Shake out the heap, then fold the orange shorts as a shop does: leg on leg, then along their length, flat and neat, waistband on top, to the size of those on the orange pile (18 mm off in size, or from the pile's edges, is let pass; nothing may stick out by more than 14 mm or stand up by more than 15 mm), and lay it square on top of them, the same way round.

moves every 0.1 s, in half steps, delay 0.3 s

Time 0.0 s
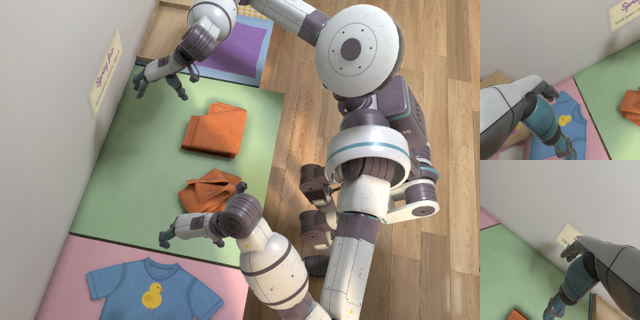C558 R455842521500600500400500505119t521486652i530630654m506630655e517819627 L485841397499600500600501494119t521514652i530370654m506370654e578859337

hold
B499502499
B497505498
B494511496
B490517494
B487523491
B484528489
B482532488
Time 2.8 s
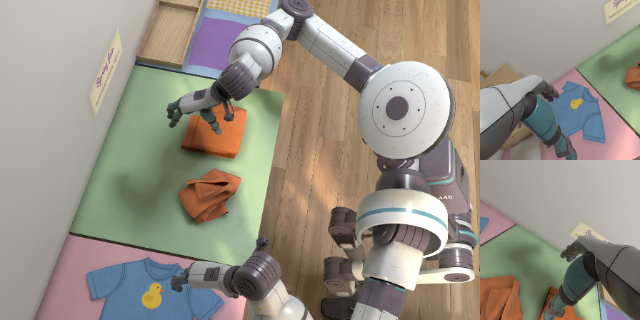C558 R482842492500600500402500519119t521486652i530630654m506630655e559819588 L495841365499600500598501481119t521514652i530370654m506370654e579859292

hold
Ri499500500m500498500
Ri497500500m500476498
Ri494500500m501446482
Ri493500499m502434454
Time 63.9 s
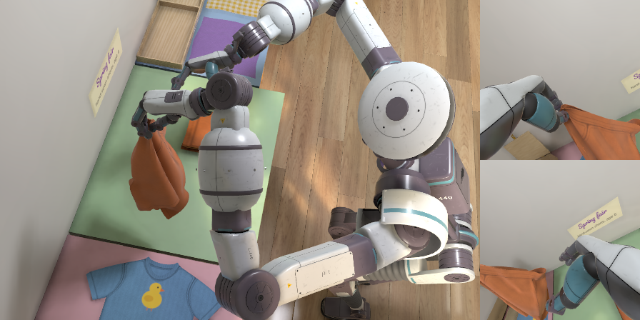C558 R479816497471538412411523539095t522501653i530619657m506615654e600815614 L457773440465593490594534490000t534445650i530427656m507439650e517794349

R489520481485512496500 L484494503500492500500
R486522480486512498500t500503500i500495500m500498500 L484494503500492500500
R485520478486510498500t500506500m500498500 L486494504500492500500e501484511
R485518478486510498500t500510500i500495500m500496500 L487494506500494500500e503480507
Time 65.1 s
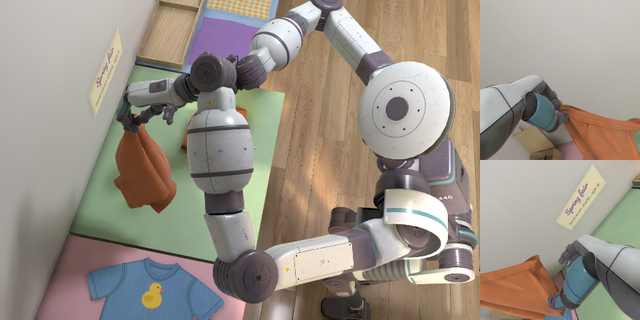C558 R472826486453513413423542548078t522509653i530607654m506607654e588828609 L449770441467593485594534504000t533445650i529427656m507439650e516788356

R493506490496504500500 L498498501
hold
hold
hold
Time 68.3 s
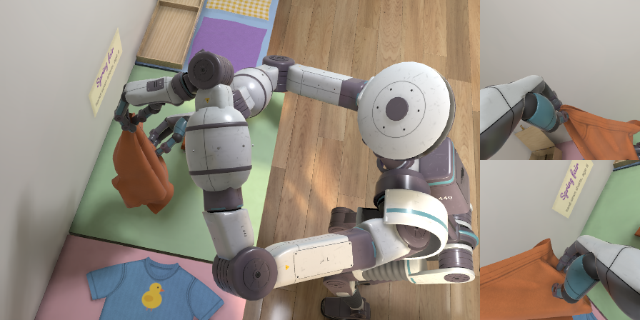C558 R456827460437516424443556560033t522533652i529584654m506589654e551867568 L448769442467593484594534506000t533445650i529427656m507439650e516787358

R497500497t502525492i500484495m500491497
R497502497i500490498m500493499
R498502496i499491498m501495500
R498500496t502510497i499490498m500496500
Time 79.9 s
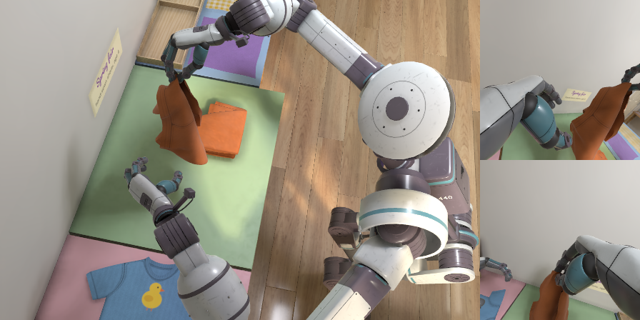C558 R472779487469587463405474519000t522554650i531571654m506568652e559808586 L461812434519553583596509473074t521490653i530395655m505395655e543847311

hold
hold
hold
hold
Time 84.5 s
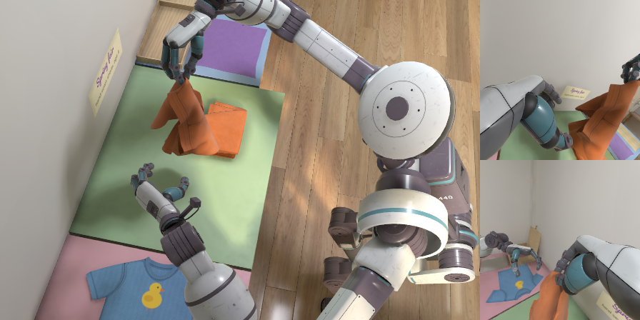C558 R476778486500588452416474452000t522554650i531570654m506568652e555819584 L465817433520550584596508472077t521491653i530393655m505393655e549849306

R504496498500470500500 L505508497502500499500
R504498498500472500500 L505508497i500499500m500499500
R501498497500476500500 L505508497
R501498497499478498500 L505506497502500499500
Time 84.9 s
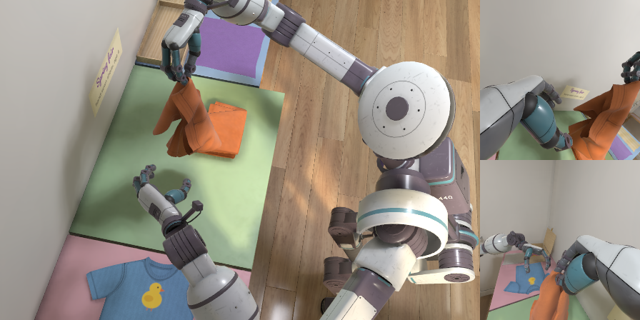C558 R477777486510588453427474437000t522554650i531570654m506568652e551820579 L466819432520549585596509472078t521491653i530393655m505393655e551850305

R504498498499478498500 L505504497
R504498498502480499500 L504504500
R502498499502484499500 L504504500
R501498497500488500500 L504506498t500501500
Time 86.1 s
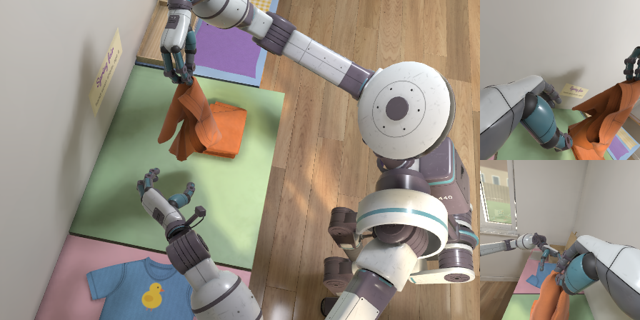C558 R479776486526588459453474416000t522554650i531570654m506568652e543818569 L469822431521547586596508472079t521492653i530392655m505392654e554851303

hold
L500500500
hold
hold
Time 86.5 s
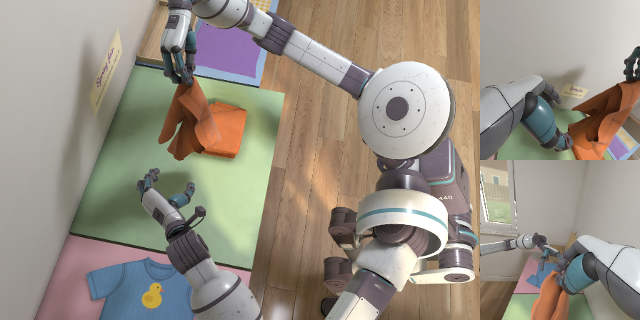C558 R479777486526588459452475416000t522554650i531570654m506568652e543818569 L469822431521547586596508472079t521492653i530392655m505392654e554851303

hold
hold
hold
hold
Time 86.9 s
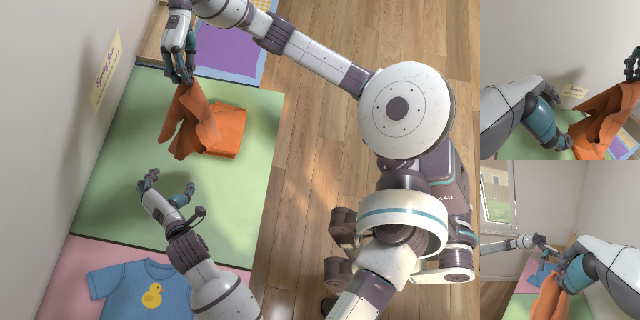C558 R479777486526588459452475416000t522554650i531570654m506568652e543818569 L469822431521547586596508472079t521492653i530392655m505392654e554851303

hold
L503502507501500502500
L509502515502500504500
L513504523503502505500
L516504526503504505500
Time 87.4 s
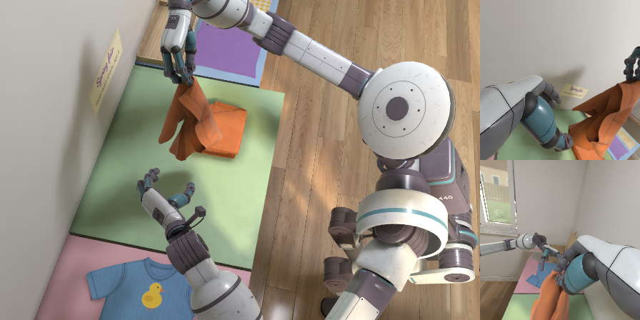C558 R479777486526588459452475416000t522554650i531570654m506568652e543818569 L469822431521547586596508472079t521492653i530392655m505392654e554851303

L518506529504504505500
L517506532504504505500e495506504
L517508532503504507500
L520506533503504507500
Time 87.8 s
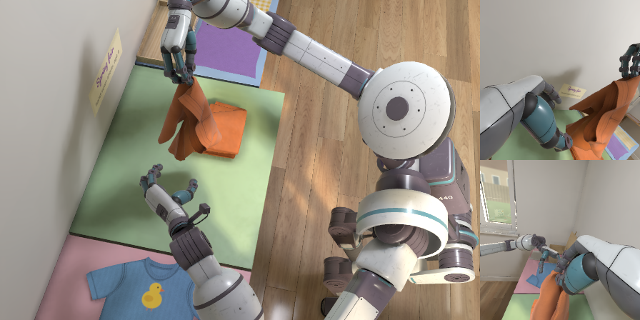C558 R479776486526588459452475416000t522554650i531570654m506568652e543818569 L471822435521546586595512471079t521492653i530392655m505392654e554852304

L520506535505504506500
L520506535505504506500
L520508533505504506500
L519506531503504505500t500499500
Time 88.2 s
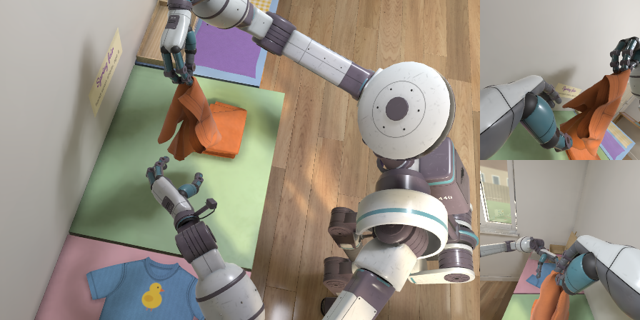C558 R479777486526588459452475416000t522554650i531570654m506568652e543818569 L475824442521545587593517468079t521492653i530392655m505392654e552854305

L516506530503504505500
L515504528504504505500
L513504523504504505500
L511504519
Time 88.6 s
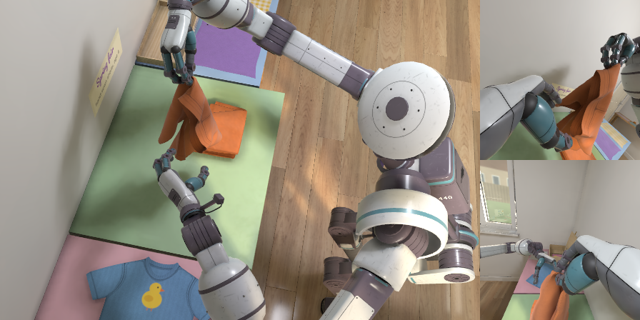C558 R479777486526588459452475416000t522554650i531570654m506568652e543818569 L479825449522543587592522466079t521492653i530392655m505392654e551857308

L507504510501502502500
hold
L500500500
hold
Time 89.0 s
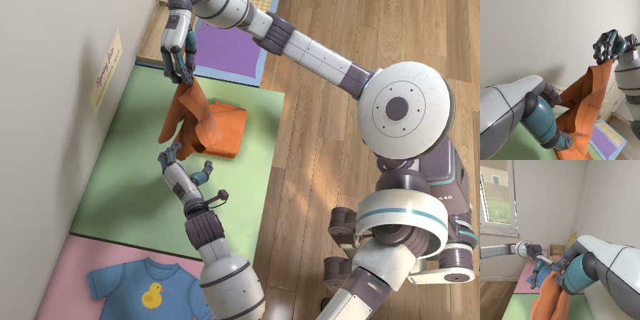C558 R479777486526588459452475416000t522554650i531570654m506568652e543818569 L481826454523542588590525465079t521491653i530392655m505392654e549860310

hold
L501500502502500504500
L501500502501502506500
L502502504502504508500t500497500i500502500m500501500
L502504508502504510500t500499500i500501500
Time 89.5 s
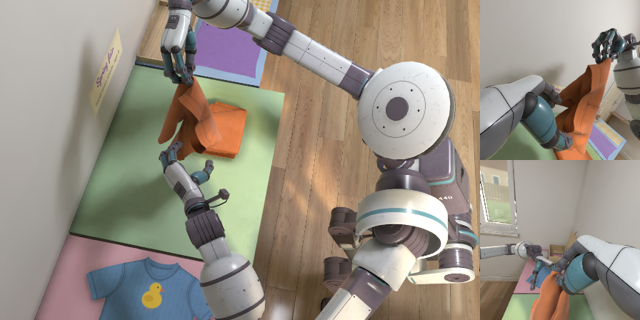C558 R479777486526588459452475416000t522554650i531570654m506568652e543818569 L482826454523542588590526464079t521491653i530392655m505392654e549860310

L503508512504504509500
L503508516502506510500
L505510520503506512500
L506510523503506512500i500501500m500501500
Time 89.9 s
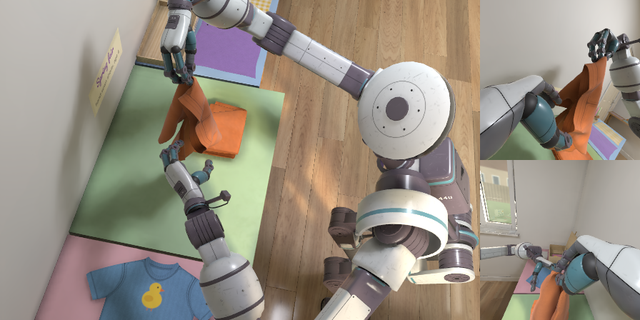C558 R479777486526588459452475416000t522554650i531570654m506568652e543818569 L482827455522542588587532463076t521490653i530393655m505393655e549862311

L507512525504506509500t500497500i500502500e493516514
L505512526503504507500t500499500i500501500e491514515
L507514530t500498500i500501500m500501500
L509518533t500493500i500505500m500504500
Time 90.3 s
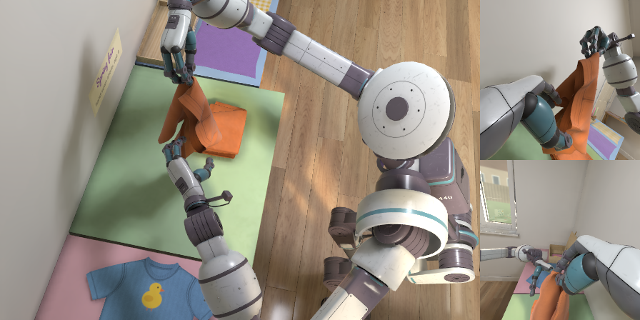C558 R479777486526588459452475416000t522554650i531570654m506568652e543818569 L483828459522542588583538460076t521490653i530394655m505393655e548866314

L509516533t500499500i500502500m500503500
L509514529t500495500i500504500
L506508517t500502500i500499500
Lt500502500
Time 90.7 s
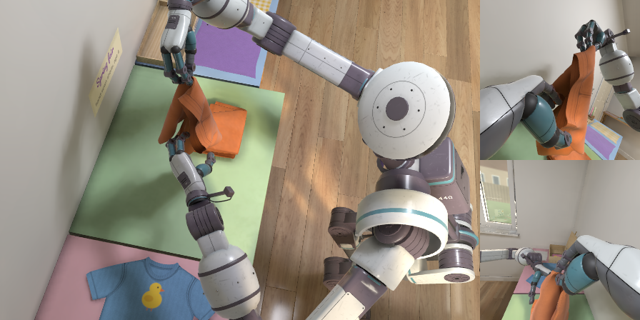C558 R479777486526588459452475416000t522554650i531570654m506568652e543818569 L484831465523542588581541459071t521487653i530396655m505395655e546869317

hold
Lt500499500i500502500m500502500
Lt500498500i500502500m500501500
Lt501491499i500506499m500503499
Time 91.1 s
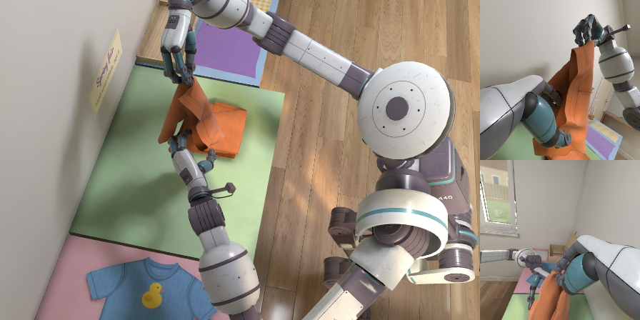C558 R479776486526588459452475416000t522554650i531570654m506568652e543818569 L485833469523542588581541459069t521486653i530397655m505397655e544870319

Lt500500499i500501500m500501500
Lt500494500i500504500m500503500
Lt499500500i500501500m500501500
Li500501500
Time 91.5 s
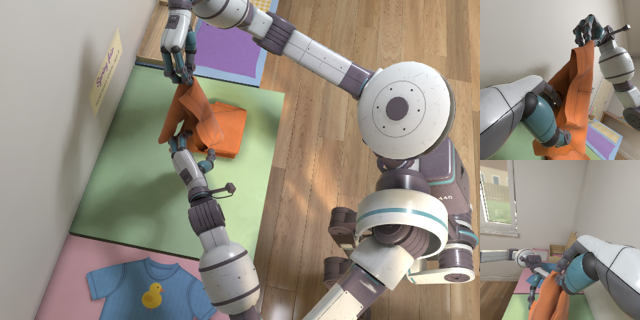C558 R479777486526588459452475416000t522554650i531570654m506568652e543818569 L485833469523542588581541459061t522482653i530401654m505399654e544870319

Lt500495500i500504500m500503500
Lt501490499i500507499m500504499
Lt501481497i500513498m500507499
Lt500502500i500499500m500501500
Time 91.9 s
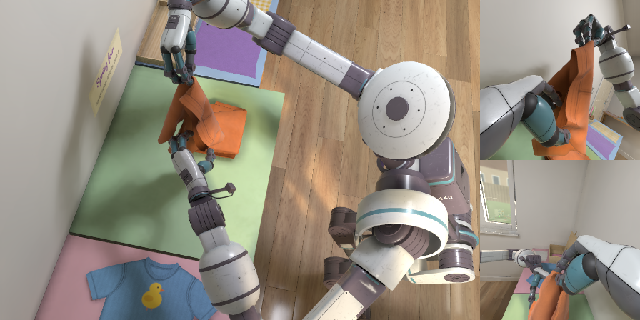C558 R479777486526588459452475416000t522554650i531570654m506568652e543818569 L485833469523542588581542459059t521481653i530403654m506400654e544870319

Lt499502501i500499501m500500501
Lt500496500i500503500m500502500
Lt501486498i500510499m500505500
Lt501486497i500510498m500506499
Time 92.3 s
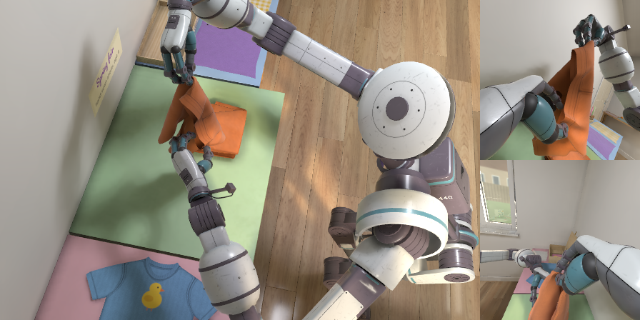C558 R479777486526588459452475416000t522554650i531570654m506568652e543818569 L485833469523542588581542459038t522468651i530412653m506406653e544870319

Lt499507502i500497501m500500501
Lt499510503i500496502m500501501
Lt499508502i500497502m500504501
hold
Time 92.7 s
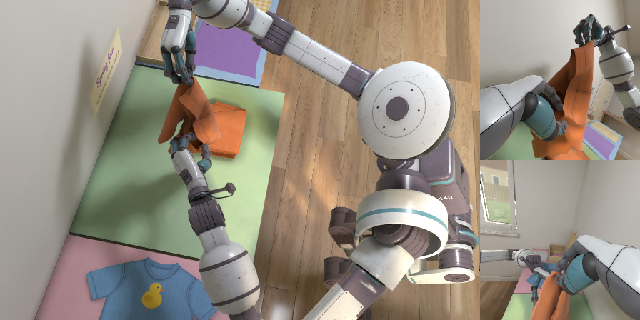C558 R479777486526588459452475416000t522554650i531570654m506568652e543818569 L485833469523542588581542459025t522460650i530418653m506410654e544870319

hold
Lt500498500i500503500m500502500
Lt500499500i500502500m500501500
Lt500495499i500504499m500502499
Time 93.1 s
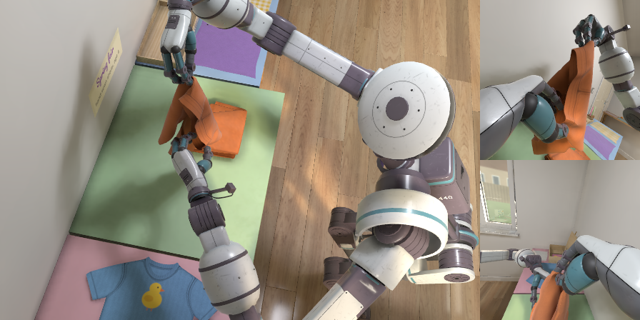C558 R479777486526588459452475416000t522554650i531570654m506568652e543818569 L485833469523542588581542459035t521469653i530414655m506413655e544870319

Lt500499500i500501500m500502500
Lt500497500i500503500m500501500
Lt501490498i500508498m500504499
Lt500499500i500502500m500503500
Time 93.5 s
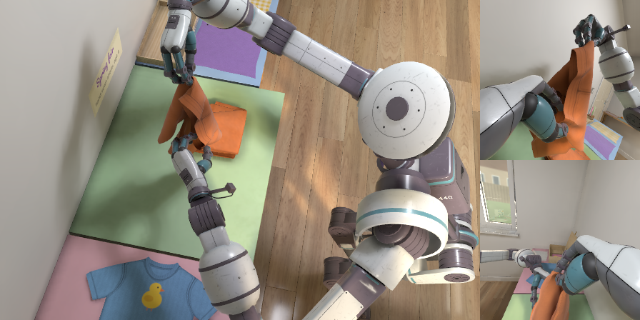C558 R479777486526588459452475416000t522554650i531570654m506568652e543818569 L485833469523542588581541459030t521467653i530418654m506415654e544870319

Lt500498500i500502500m500501500
Lt500492498i500506499m500503499
Lt500503500i500499500m500499500
Lt500498500i500502500m500502500
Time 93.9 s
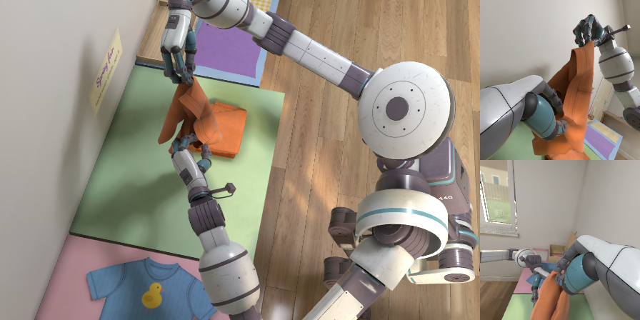C558 R479777486526588459452475416000t522554650i531570654m506568652e543818569 L485833469523542588581541459021t522462652i530422654m506419654e544870319

Lt501491498i500506498m500505499
Lt502478493i500515495m501509497
Lt502478492i500514495m501508497
Li499510497m500506499
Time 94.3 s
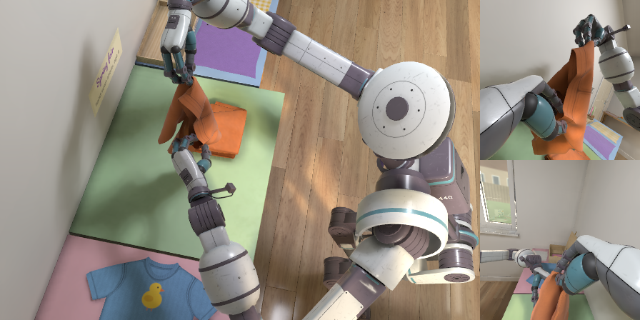C558 R479777486526588459452475416000t522554650i531570654m506568652e543818569 L485833469523542588581542459018t522460652i530424654m506420654e544870319

Lt502485494i499511496m500504499
Lt502484494i499513496m500504500
Lt502483493i500514495m500504499
Lt503482493i500515495m500504499
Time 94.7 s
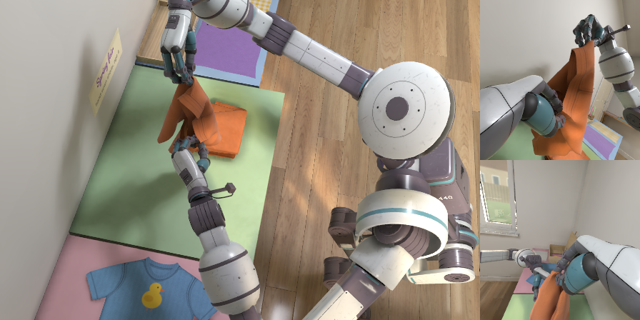C558 R479777486526588459452475416000t522554650i531570654m506568652e543818569 L485833469523542588581542459000t522448649i530431652m506429651e544870319

Lt503481493i500515494m500504499
Li499516494
Lt502480492m500504499
Li499517493m500504499
Li499518493m500504499
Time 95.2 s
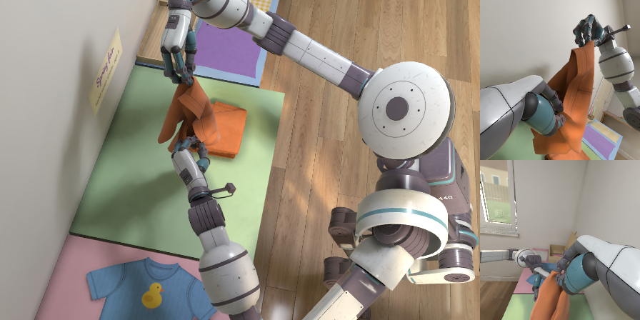C558 R479777486526588459452475416000t522554650i531570654m506568652e543818569 L485833469523542588581542459000t522448650i530432653m506432651e544870319

Lt503479492m500504499
Lt503479491
Lt503478491i499519492m501505498
hold
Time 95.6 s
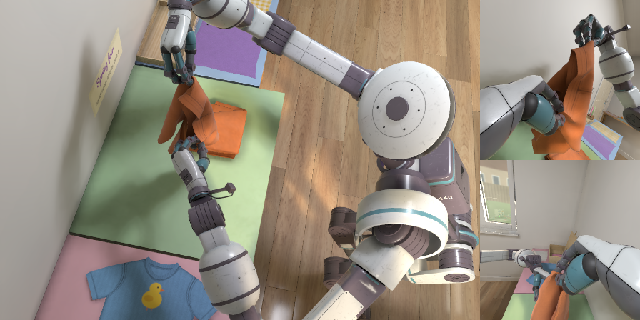C558 R479777486526588459452475416000t522554650i531570654m506568652e543818569 L485833469523542588581542459000t522447650i531432654m506434652e544870319

hold
hold
Li500520492
Lt503478490
hold
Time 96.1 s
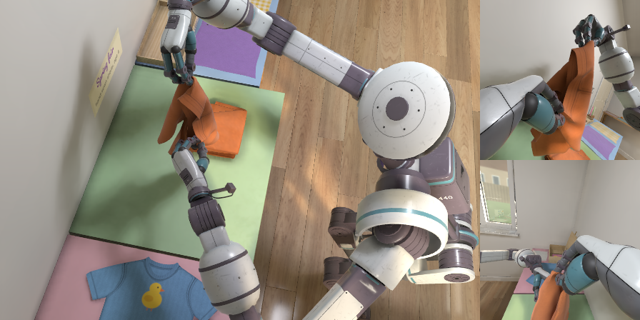C558 R479776486526588459452475416000t522554650i531570654m506568652e543818569 L485833469523542588581542459000t521447651i529432654m506434652e544870319

Lt503477490m500506498
hold
hold
Lt503476490i498519492
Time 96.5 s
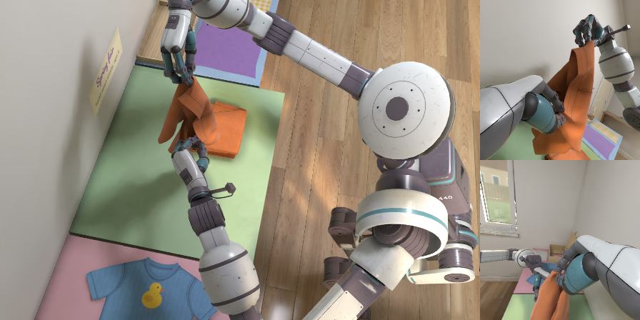C558 R479777486526588459452475416000t522554650i531570654m506568652e543818569 L485833469523542588581542459000t522447651i531433654m506434652e544870319

L500500500498500501500
R502504504499502498500 L499500494496498502500m500506497
R502508508499506498500 L495498485493496503500i496520491
R502510510499510498500 L494496478491494504500t502476489
R503510512499510498500 L494494477490494502500i494519492
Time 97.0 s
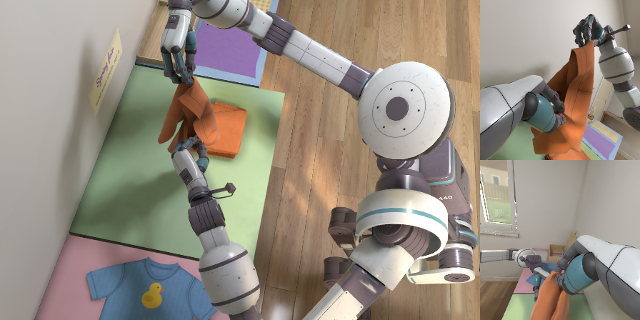C558 R479777486526588459452475416000t522554650i531570654m506568652e543818569 L485833469523542588581541459000t523447651i533434654m506435653e544870319

R503514512498510496500 L495494474488494503500i492516493
R501516513498512496500e519512527 L491492471486494504500i493517492m501506497
R501516511500512496500 L490488469486494504500i497519491
R503514512500512496500 L490486469486492504500
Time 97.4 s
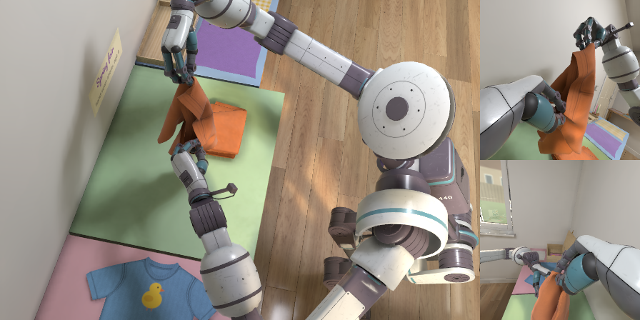C558 R480778487525587457448475419000t522554650i531570654m506568652e545821572 L484833465519547586582541460000t522446651i536436654m506435653e545867316

R503516512498514496500 L492484468485492505500
R503518512498516496500 L492482468482492504500
R502518510498516496500 L490476469482490504500
R502518510500514496500 L490474469483490506500
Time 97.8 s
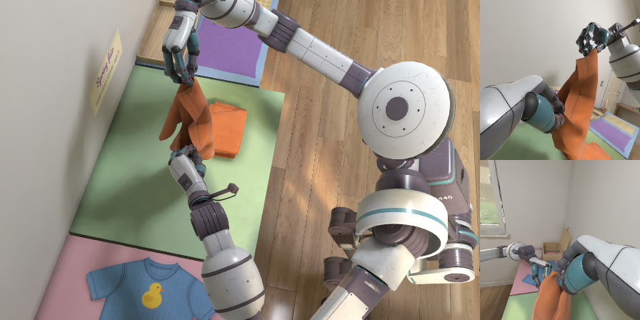C558 R480782489524586455440476423000t522554650i531570654m506568652e548823576 L482831459513555582583540460000t520446651i532434655m506434653e547861313

R502518508500516496500 L489474467483490506500
R503520507500516496500 L489472466481490507500e498460490
R503520507498516496500 L488468468480490505500e493458494
R503522507497518495500 L488466470480490505500
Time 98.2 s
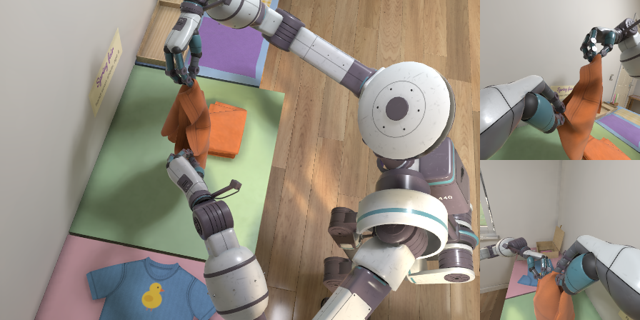C558 R480785491521585452433477430000t522554650i531570654m506568652e553826581 L480828453507564577584538461000t520446651i533435654m506434653e547854310

R503522505499518494500 L489464472480490505500
R503522503499518494500 L487462473479490507500
R503520501500518496500 L489458476479490507500
R502520504498518496500 L488458479478490506500
